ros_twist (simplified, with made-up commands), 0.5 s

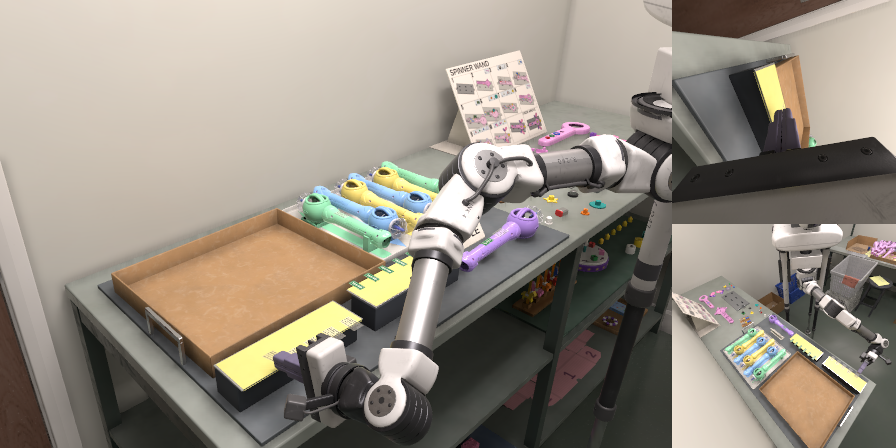R 864 258 91, 68 -69 -25, 18 -18 97, 0. Base. Camera 780 923 663, 1 -89 -46, -100 -1 0

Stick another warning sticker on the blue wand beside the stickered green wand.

twist: {linear: {x: -0.021, y: -0.127, z: 0.090}, angular: {x: 0.79, y: 0.57, z: -0.59}}
gripper: {position: 0.000}
cmd_vel: {linear: {x: 0.000, y: 0.000}, angular: {z: 0.000}}
